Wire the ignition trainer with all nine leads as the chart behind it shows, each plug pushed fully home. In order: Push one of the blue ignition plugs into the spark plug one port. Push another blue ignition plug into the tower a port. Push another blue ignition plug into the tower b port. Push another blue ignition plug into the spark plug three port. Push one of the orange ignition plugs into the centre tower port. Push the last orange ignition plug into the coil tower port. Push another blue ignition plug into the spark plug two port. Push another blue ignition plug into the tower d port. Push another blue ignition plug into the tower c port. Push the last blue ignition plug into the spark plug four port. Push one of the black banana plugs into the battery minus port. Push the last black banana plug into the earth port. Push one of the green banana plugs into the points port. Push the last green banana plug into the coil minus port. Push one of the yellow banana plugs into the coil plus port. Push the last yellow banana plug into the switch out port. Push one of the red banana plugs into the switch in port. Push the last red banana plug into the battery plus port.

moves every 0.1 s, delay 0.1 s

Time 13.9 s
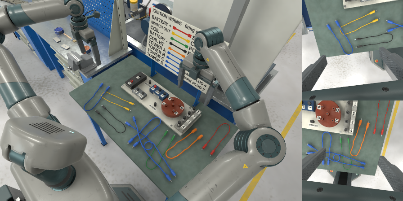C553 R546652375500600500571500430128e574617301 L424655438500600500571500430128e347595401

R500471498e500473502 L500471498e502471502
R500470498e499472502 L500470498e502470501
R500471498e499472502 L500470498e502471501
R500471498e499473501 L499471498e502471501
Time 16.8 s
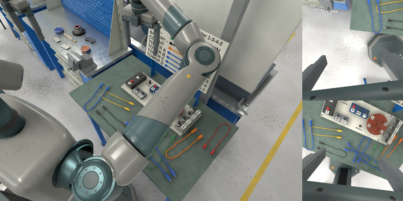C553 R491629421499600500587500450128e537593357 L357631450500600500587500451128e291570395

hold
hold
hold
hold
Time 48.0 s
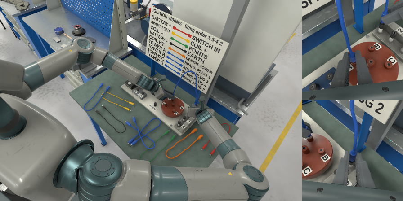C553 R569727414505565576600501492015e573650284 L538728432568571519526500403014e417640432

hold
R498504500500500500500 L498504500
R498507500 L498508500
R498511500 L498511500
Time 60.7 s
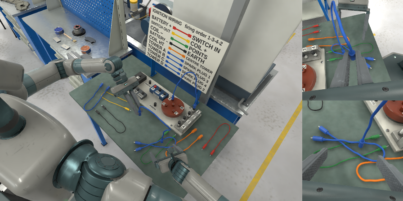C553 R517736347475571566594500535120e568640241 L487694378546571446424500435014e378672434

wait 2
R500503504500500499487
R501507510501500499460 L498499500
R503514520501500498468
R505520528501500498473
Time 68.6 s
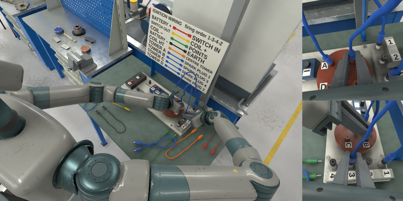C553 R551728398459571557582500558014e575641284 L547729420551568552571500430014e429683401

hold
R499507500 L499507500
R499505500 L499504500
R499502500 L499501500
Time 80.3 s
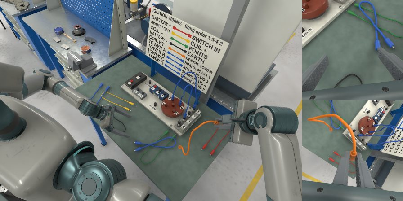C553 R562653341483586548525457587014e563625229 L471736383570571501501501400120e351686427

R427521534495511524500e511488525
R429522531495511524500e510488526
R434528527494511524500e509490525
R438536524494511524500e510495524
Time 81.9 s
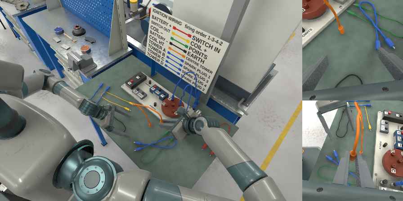C553 R514692362446571545564500577014e572623252 L471736383570571501501501400120e351685427

hold
hold
hold
hold
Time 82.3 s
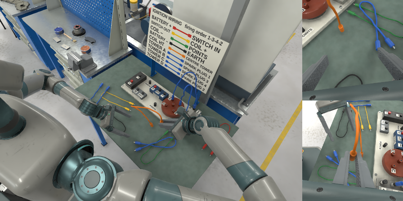C553 R514692362446571545564500577014e572622252 L471736383570571501501500400120e351685427

L504502501500500499494
L511504503500500497478
L521509507500500495500
L530512510501500492484
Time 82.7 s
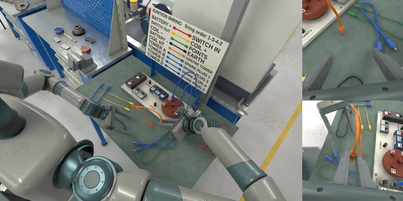C553 R514692362446571545564500577014e572622252 L473737384571570501501500400098e352686426

L536515512501500491500
L539516513501500490484
L539517513501500490500
L539516512501500490487
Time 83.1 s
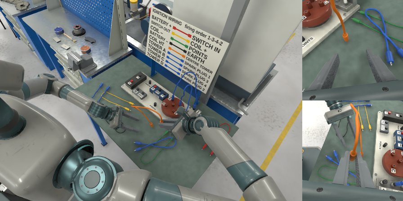C553 R514692362446571545564500577014e572622252 L485742387578563501501501400066e356691423

L536512511502499491500e519516487
L533508508501499493488
L528503505
L524500502500500498495
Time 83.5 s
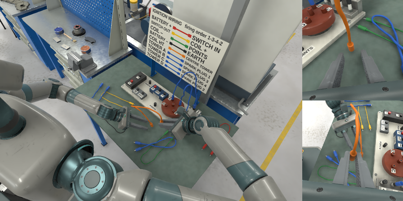C553 R514692362446571545564500577014e572622252 L497746390583556502501502400041e362696419

L519497501
L513497500
L507497500
L503498500
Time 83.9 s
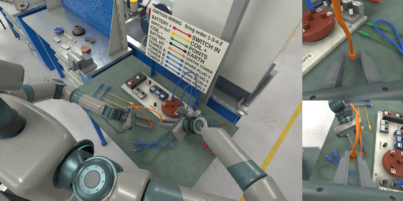C553 R514692362446571545564500577014e572622252 L503746391583555502501502400036e367696419

hold
L499499500501500499464
L499499500
hold
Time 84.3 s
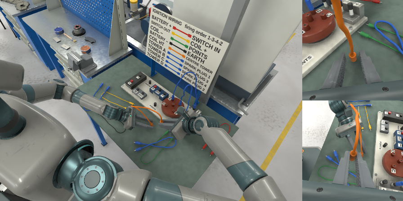C553 R514692362446571545564500577014e572622252 L504746391584555502501502400015e368697419

L499499499500500500500
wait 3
R500500505499502500500
R501502511498505499500
R503505522495510498500
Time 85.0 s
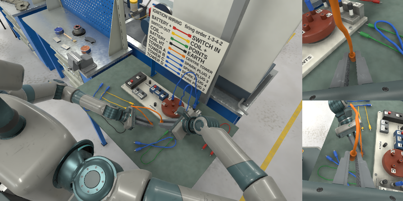C553 R515692362447571545565500576014e573622253 L504746391584555502501502400014e368697418

R504508531493515496500
R506510539491520496500
R507511542491522495500e506481556 L498498501
R507511543492524495500e504482558 L498493500
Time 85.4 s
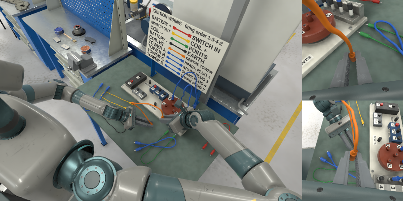C553 R516694371455576547574503567014e575620262 L504746391584555502501502400014e368697418

R507510543493524495500 L499487501
R507511542494525495500 L500478505
R507511541495526496500 L501472511500499501500
R507511540496526496500 L504472523499499503500
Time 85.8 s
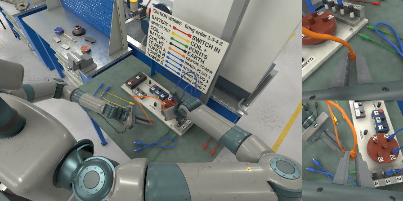C553 R519698384471582549589504545014e576615280 L504743391584555502501502400014e369695420

R507511539497526496500 L506476533499499504500
R507511538498526496500 L507480542499499505500e514458530
R506512536500526496500 L508482546499498506500e515456529
R506512534501526496500 L508483548499498506500e516454527
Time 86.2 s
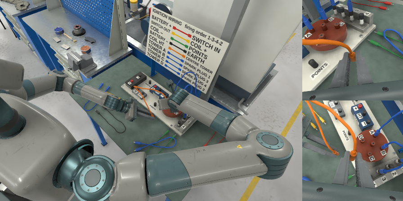C553 R522703397489586550598502518014e575616297 L506735400582558503502501400014e371686427

R508511531502526496500 L509483548499498506500e516454524
R511511528503526496500 L509483549500498506500e517454522
R514511525505526496500 L509484549500498506500e517453520
R516512522506526496500 L509484549500498505500
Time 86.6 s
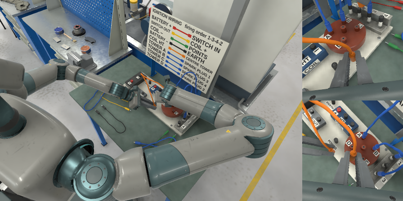C553 R526707408509585552599497487014e571622314 L510730418577563504504501400014e377668437

R516512520507525496500 L509485549499498506500
R516512518508525496500e487522530 L509485549499498506500
R515512516509524496500 L509484549499498506500
R513512514510524496500 L509485550500498506500
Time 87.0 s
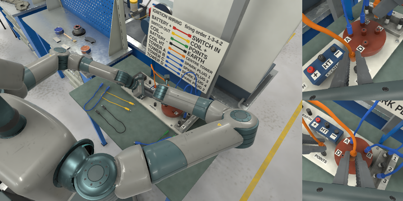C553 R531712415527581552591495459014e567629323 L513726434573568505506500400014e383654441

R511512513510523496500 L509487549500498505500
R509515510511521496500 L508491544500498504500
R506518507510519497500 L507496537500498504500
R503519504508514498500e487526516 L504501525
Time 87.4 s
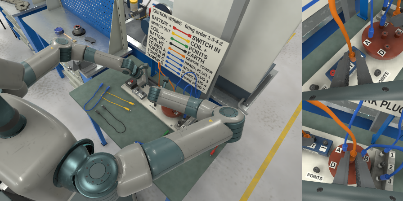C553 R535717419544574552578497438014e563639330 L516722449569572506508500400014e390645442

R501516502506509498500e490519512 L502503514
R500511501 L500504506
L499502501500499500500e506499499
L499500499e505499499
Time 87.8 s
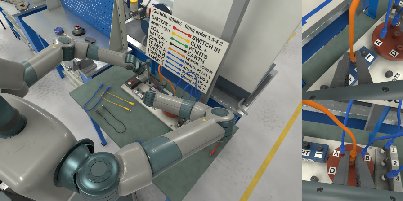C553 R536722420550569551571500430014e561644333 L517724454567574506509500400014e392645441

hold
hold
hold
hold
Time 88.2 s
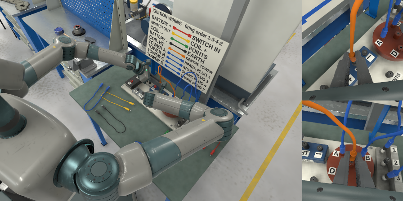C553 R536722420551569551571500430014e560644333 L517724454567574507510500400014e392644441

hold
hold
L499498498
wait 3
R500501499499500500500 L499501498
R501503499 L499503498
R501505499498500499500 L500505498
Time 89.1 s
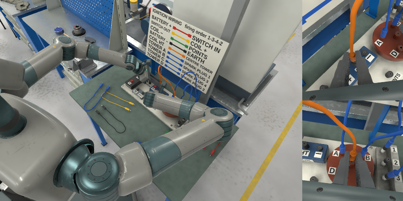C553 R536722420550570551571500430014e560644333 L517724454567574506510500400014e392644441

R501507499 L500507498
R500508499 L500508498
R499508499 L499509498
R499508499 L499508498
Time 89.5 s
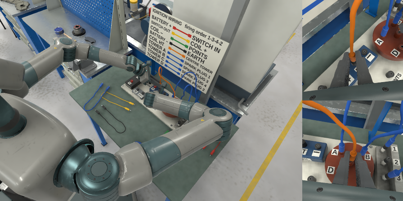C553 R537725420551570550571498430014e560645333 L518726454567574506510500400014e393646441

R499506499 L499507498
R499504499
hold
hold
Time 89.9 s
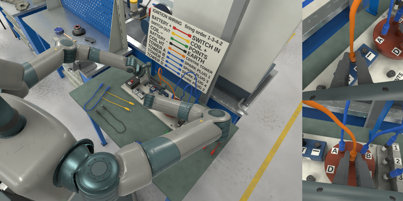C553 R537727420551570550571498430014e560646333 L518728454567574507510500400014e393647440

L499501498
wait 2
R499504499 L499504498
R499507499 L499507498
R499511499 L499511498
R499513499 L499513498
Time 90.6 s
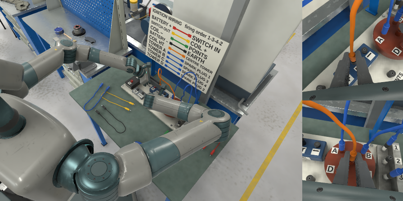C553 R537727420552569550571498430014e559647333 L518729454568573507510500400014e393648440

R500513499 L499513498
hold
R500507499 L499507498
R500504499e500498501 L499504498
